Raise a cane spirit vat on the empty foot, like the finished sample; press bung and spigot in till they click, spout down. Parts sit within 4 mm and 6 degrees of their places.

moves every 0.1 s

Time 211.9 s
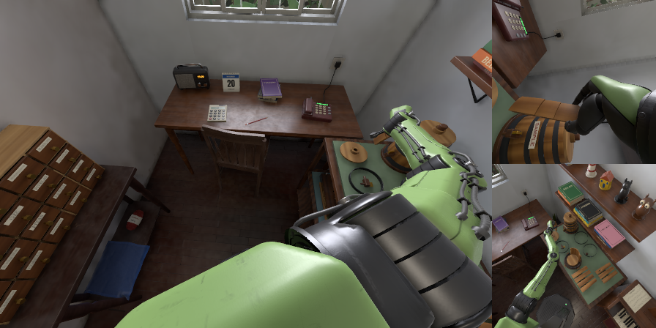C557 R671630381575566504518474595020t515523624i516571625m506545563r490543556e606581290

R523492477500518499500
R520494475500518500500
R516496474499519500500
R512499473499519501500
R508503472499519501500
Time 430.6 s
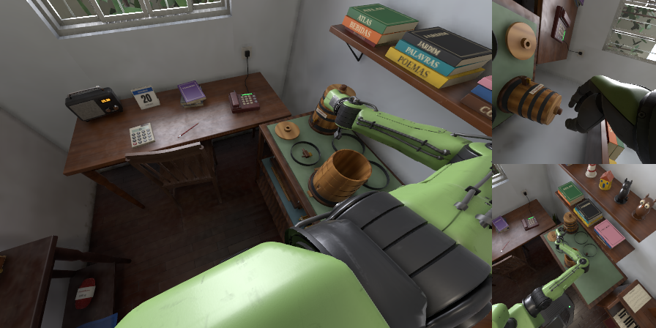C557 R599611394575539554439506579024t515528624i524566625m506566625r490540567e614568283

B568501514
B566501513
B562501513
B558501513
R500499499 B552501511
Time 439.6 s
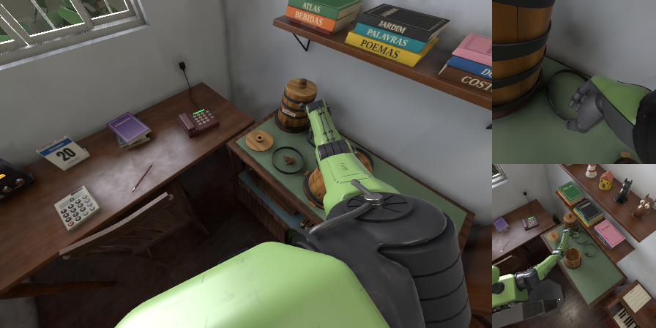C557 R589665397489599494590512542024t515528624i524566625m506566625r490540567e564598317

hold
R498504499501500500500
R496509498501499500500
R497514497501498500500
R500516498500497500500
R502515498500496500500
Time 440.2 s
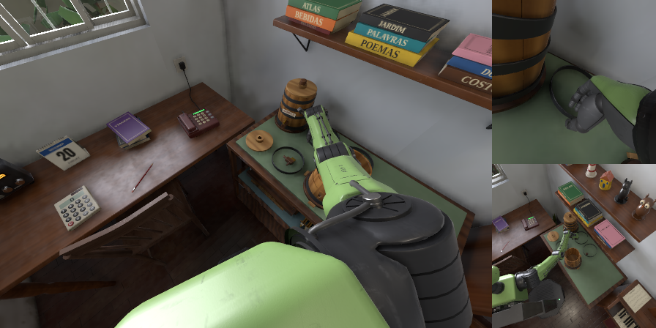C557 R588670396489599495589512545024t515528624i524566625m506566625r490540567e563600316

R501512498500496500500
R501510498
R501506499500499500500
R500503499500499500500
hold
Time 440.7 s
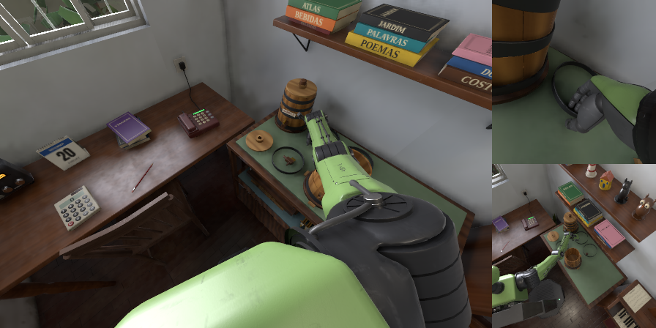C557 R589675396489599494587512549024t515528624i524566625m506566625r490540567e562600316

hold
Rt500505500i500495500m500495500
hold
Rt500505500i500494500m500495500
Rt500505500i500494500m500494500
Rt500504500i500495500m500495500
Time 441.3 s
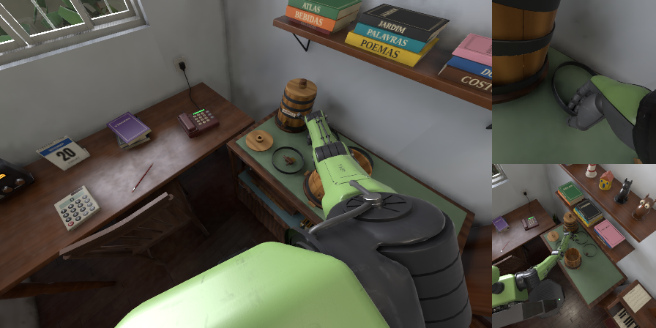C557 R589675396489599494587512549012t515533625i524561626m506560626r490540567e562600316

Rt500504500i500494500m500494500
Rt500505500i500494500m500494500
Rt500505500i500494500m500499500
Rt500505500i500495500
Rt500507497i499495498m500495497r500500499
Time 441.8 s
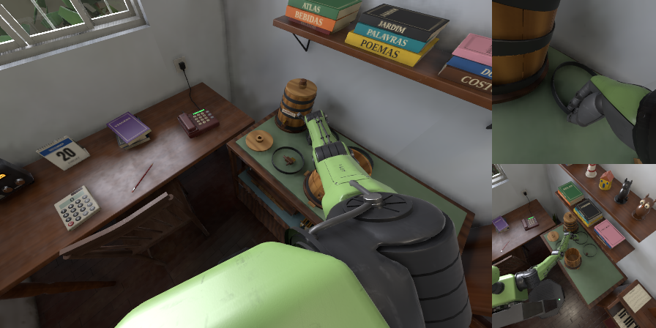C557 R589675395489599494587512548001t515538625i524553626m506555626r490540567e562600316

Rt502523489i497488494m499486493r500500497
Rt505537479i494480489m498480489
Rt505536480i495482491m498483491r500500497
Rr500500497
Rm498485491r500500497
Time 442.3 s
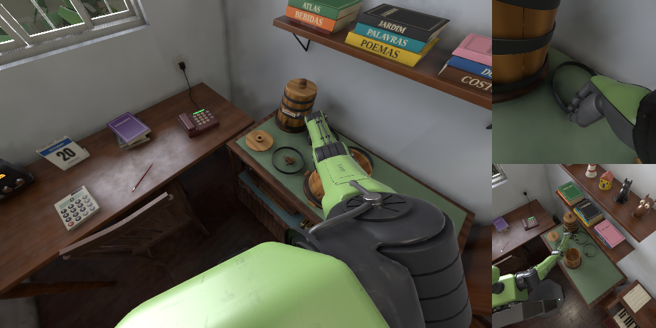C557 R589675395489599494587512549000t515540624i523552625m507552625r490540563e562600316

Rr500500497
Ri496482491m498484490r500500497
R500498500t506538477i496481490m498482489
R500494500t507540475i495480489r500501497e500493500
R500487500e500485501
